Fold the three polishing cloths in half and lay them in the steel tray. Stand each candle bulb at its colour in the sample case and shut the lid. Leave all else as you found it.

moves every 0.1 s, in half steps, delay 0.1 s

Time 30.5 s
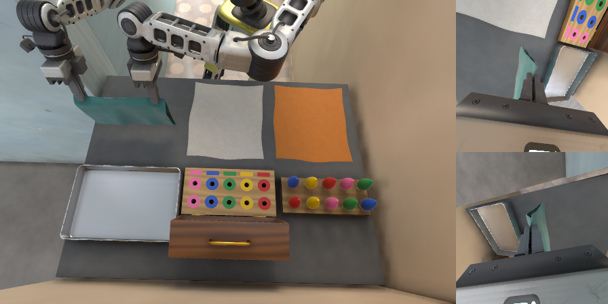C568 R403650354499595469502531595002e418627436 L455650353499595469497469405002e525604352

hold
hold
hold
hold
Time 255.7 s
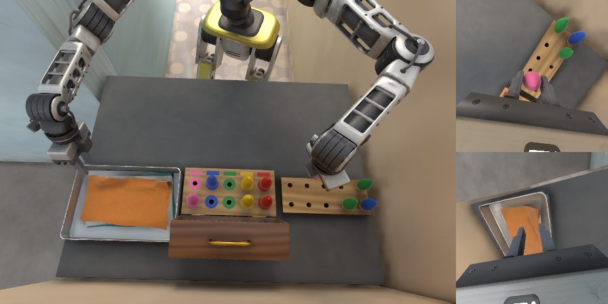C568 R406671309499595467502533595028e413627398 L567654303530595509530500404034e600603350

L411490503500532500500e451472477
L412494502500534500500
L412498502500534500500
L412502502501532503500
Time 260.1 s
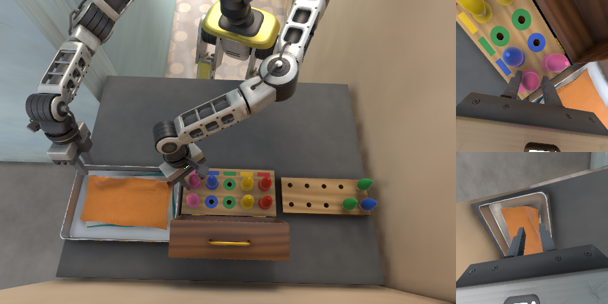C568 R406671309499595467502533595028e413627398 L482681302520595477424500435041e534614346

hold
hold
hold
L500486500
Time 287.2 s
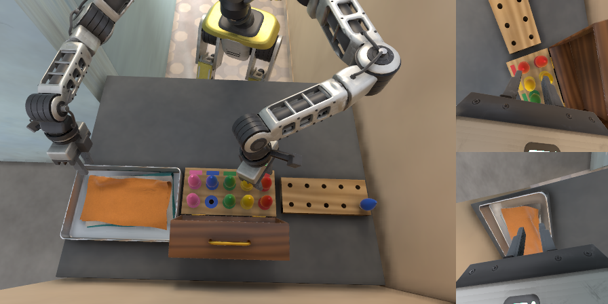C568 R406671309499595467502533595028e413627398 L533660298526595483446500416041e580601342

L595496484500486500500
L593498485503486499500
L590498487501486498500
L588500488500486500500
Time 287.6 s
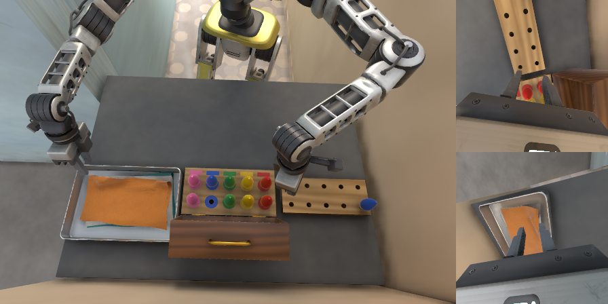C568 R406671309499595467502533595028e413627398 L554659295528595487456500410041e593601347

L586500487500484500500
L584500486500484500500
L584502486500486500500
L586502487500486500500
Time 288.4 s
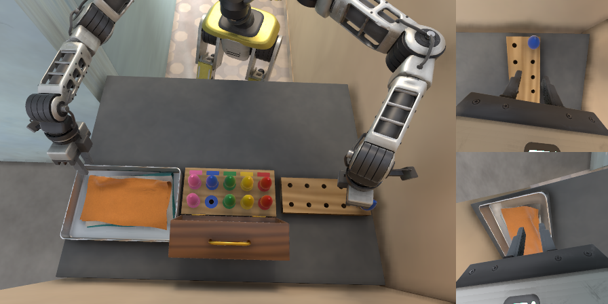C568 R406671309499595467502533595028e413627398 L591659289530595493477501403041e608603356

L575508487498484499500
L572522490500486500500
L563530491500488500500
L539532493500492500500
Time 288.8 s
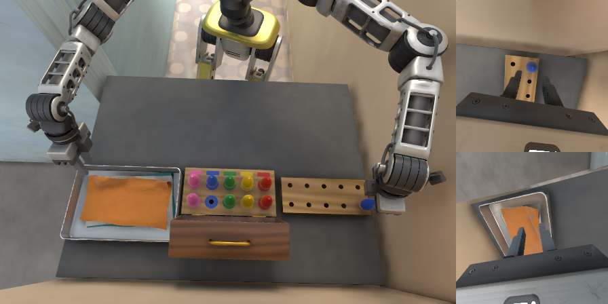C568 R406671309499595467502533595028e413627398 L608663286530595497488500401041e610603357

L512528496
L500516500
hold
hold
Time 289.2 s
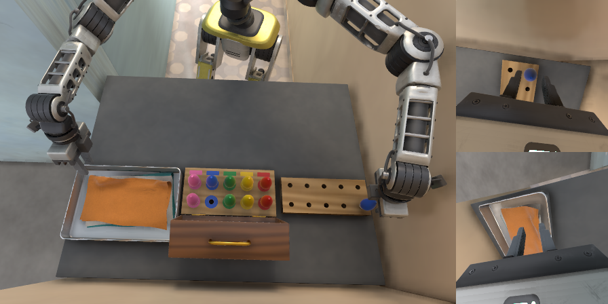C568 R406671309499595467502533595028e413627398 L611667286530595497490500401041e609605357

hold
hold
hold
hold
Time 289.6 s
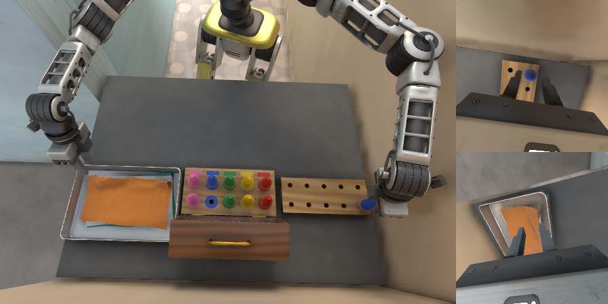C568 R406671309499595467502533595028e413627398 L611667286530595497490500401041e609605357

hold
hold
hold
hold
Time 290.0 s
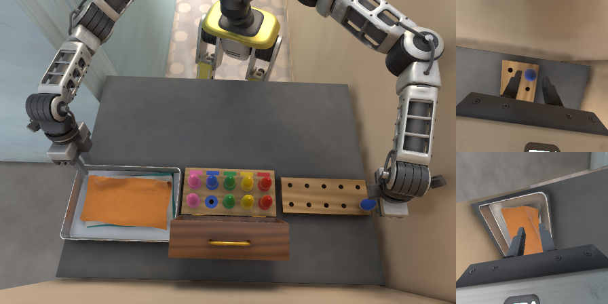C568 R406671309499595467502533595028e413627398 L611667286530595497490500401041e609605357

hold
L500510500
L500520500
L500532500
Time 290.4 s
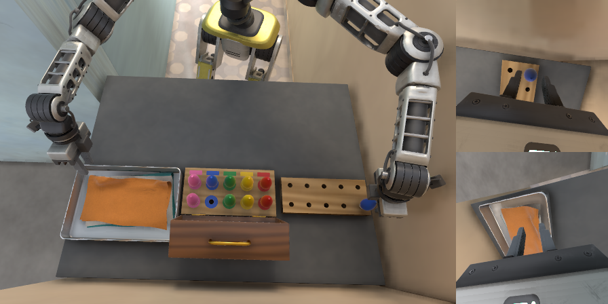C568 R406671309499595467502533595028e413627398 L611669286530595497490500401041e609605357

L500540500
L498542499
L500542500
L500534500
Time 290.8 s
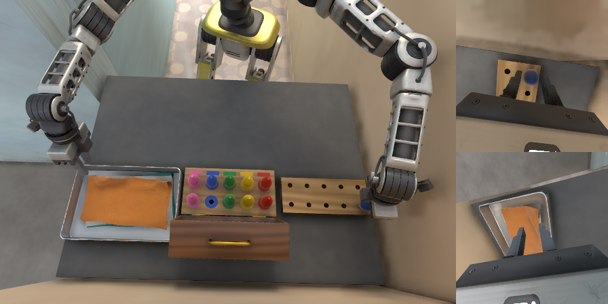C568 R406671309499595467502533595028e413627398 L611677286530595497490500401041e608608356

L500524500
L500512500
hold
hold
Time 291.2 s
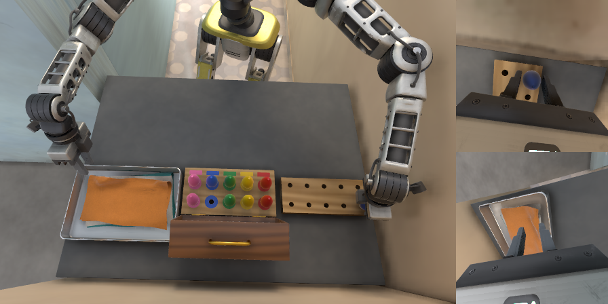C568 R406671309499595467502533595028e413627398 L611681286530595497490500401041e607610356

L500500500498500499497
hold
L500500500500500500497
hold
L500500500500500500497
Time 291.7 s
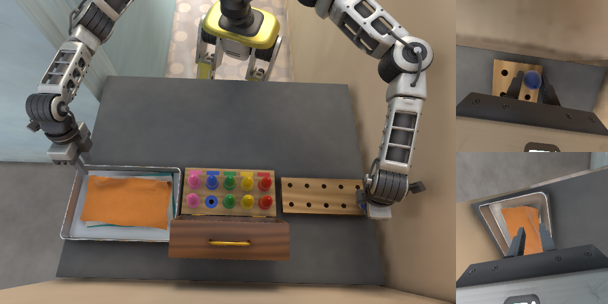C568 R406671309499595467502533595028e413627398 L611681286531595497490500401035e607610356

hold
L500500500500500500497
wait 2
L500490500
L500480500
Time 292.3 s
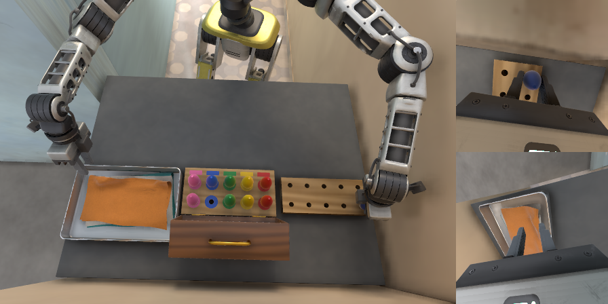C568 R406671309499595467502533595028e413627398 L611681286531595497490500401033e607610356

L500472500
L500470500
L500472500
L498472499
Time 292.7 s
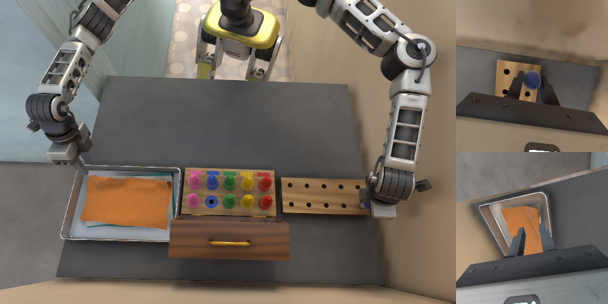C568 R406671309499595467502533595028e413627398 L611676286531595497490500401033e608608356

L487468500
L472462500500502500500
L452456502500506500500
L435452504501510498500
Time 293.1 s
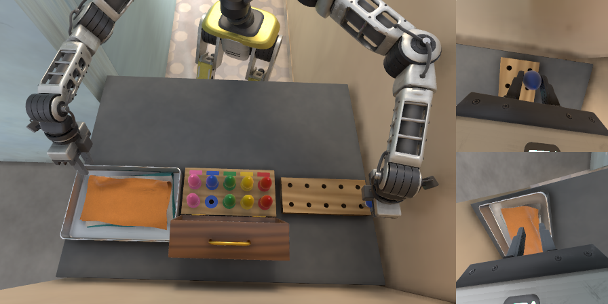C568 R406671309499595467502533595028e413627398 L608669286531595496489500401033e609606357

L422456503503514499500
Re499500502 L416462503502516501500e481480487
L411468505500516500500
L406472506500518500500
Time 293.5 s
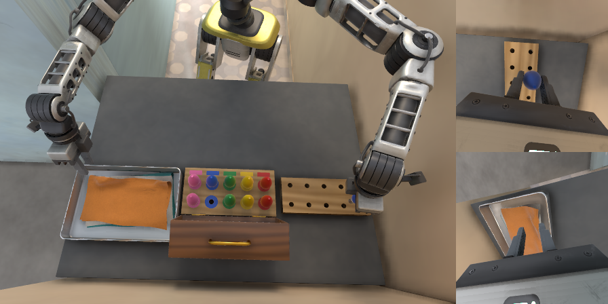C568 R406671309499595467502533595028e413627398 L592660286530595494480500402033e606602355

L404476505500518500500
L402478504500516500500
L402482506500516500500
L402486506502518501500
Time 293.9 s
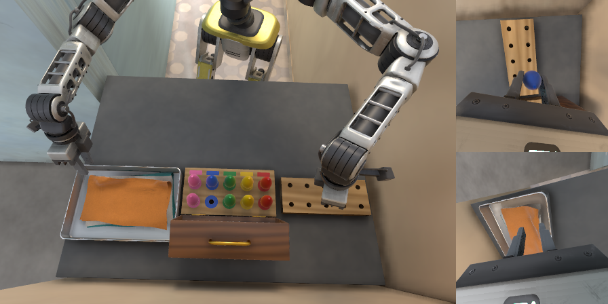C568 R406671309499595467502533595028e413627398 L571654288530595490467500406033e599600350

L402492504501518503500
L403494503499518502500
L403498503500518500500
L402498504500516500500
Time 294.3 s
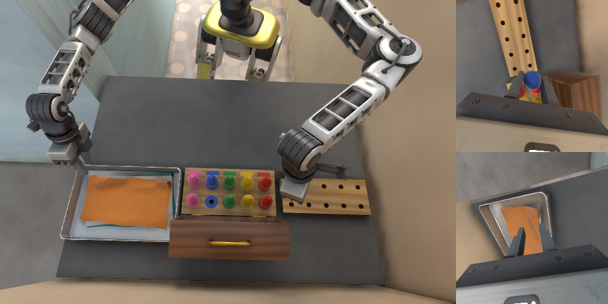C568 R406671309499595467502533595028e413627398 L550652289528595486455500411033e588599345

L401498504500516500500
L401498502500518500500
L404498501500518500500
L404500501499518502500
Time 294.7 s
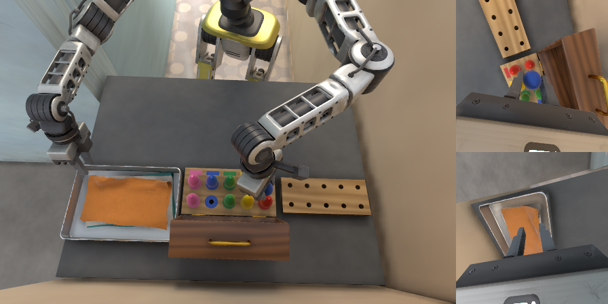C568 R406671309499595467502533595028e413627398 L528651289526595483443501418033e572599341

L404502499499518502500
L408508496500516500500
L413528493500514500500
L421552494500514500500
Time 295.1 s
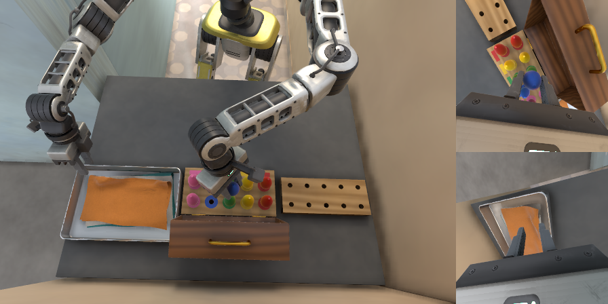C568 R406671309499595467502533595028e413627398 L507652289523595480433501425033e555599340

L449570494
L477578494497504501500
L495572496
L498558499499502502500
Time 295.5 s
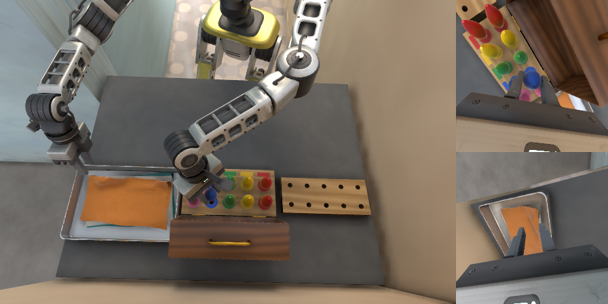C568 R406671309499595467502533595028e413627398 L496666288522595478429501430033e541607343

L500532500
hold
hold
hold
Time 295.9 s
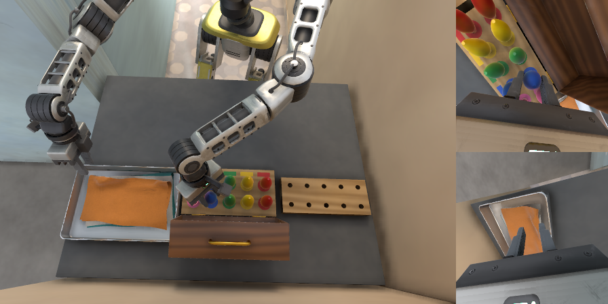C568 R406671309499595467502533595028e413627398 L495674288521595478428500431033e541611343

L501500498
hold
hold
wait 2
L500504500
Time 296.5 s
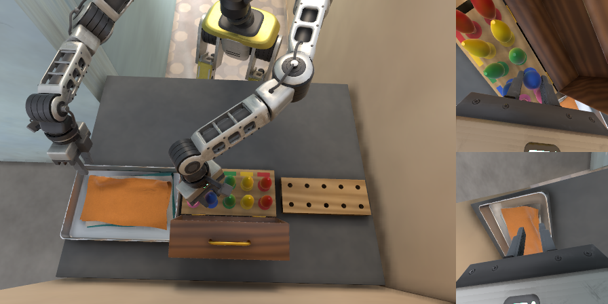C568 R406671309499595467502533595028e413627398 L495674288521595478428500431033e541611343

L498508499
L498512499
L499514502
L500518500
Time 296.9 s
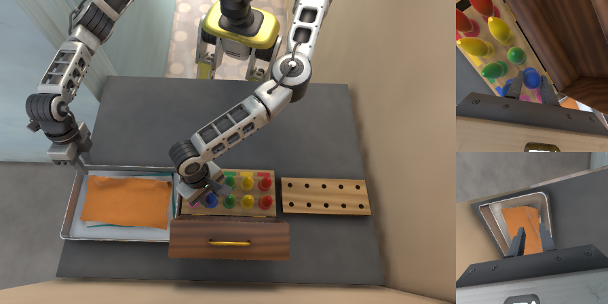C568 R406671309499595467502533595028e413627398 L495676288521595478428500431033e540612344

L500520500
L500520500
L500518500
L500512500
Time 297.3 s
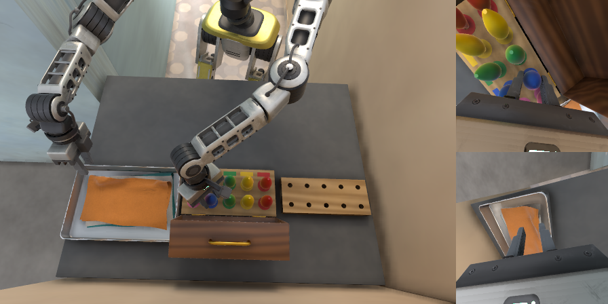C568 R406671309499595467502533595028e413627398 L495680288521595478428500431033e539614344

hold
hold
hold
L500500500500500500508
hold
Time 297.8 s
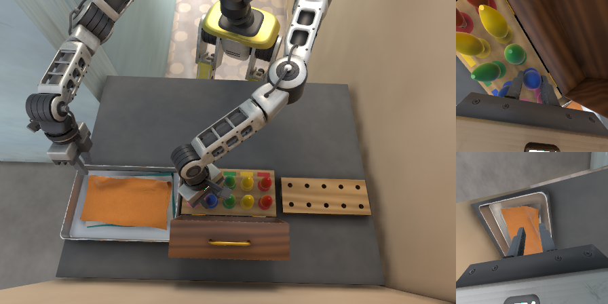C568 R406671309499595467502533595028e413627398 L495681288521595478428500431033e539614344

hold
hold
hold
hold
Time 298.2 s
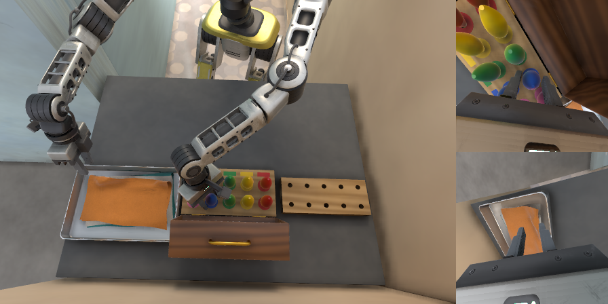C568 R406671309499595467502533595028e413627398 L495681288521595478428500431041e539615344

hold
hold
hold
L500484500
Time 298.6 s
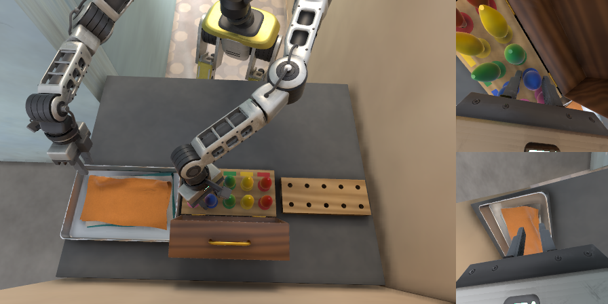C568 R406671309499595467502533595028e413627398 L495681288521595478428500431041e539615344

L500466500
L501452498
L500446500
L500440500
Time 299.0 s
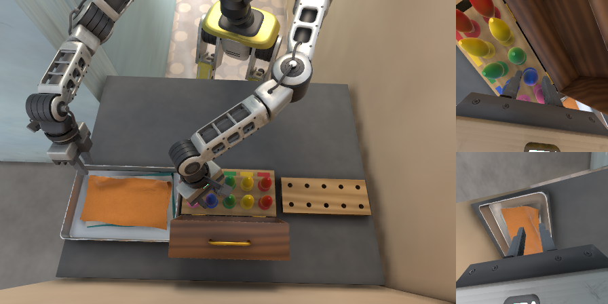C568 R406671309499595467502533595028e413627398 L495673288521595478428500431041e540611343

L500440500500498500497
L503446497495490507500
L507452494491480514500
L510456489487476517500
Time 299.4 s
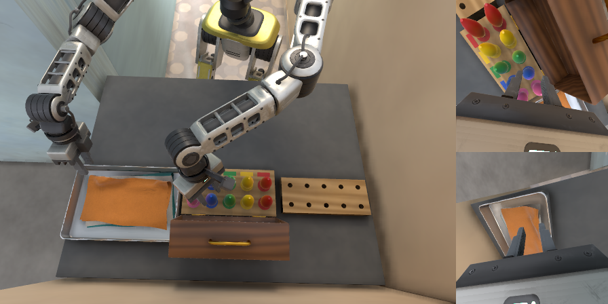C568 R406671309499595467502533595028e413627398 L496661287519595476432496427038e543605342

L509458486487476519497
L511462483487474519500
L513464481487474519500
L515468478487476519500
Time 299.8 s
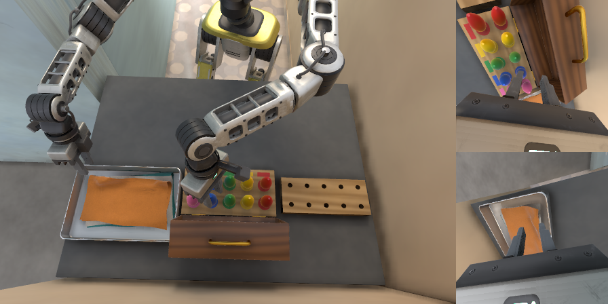C568 R406671309499595467502533595028e413627398 L498652284511595470449480417035e551601341

L515468476489476519497
L521470472489476517500
L525470467487476517497
L527472461487474519500
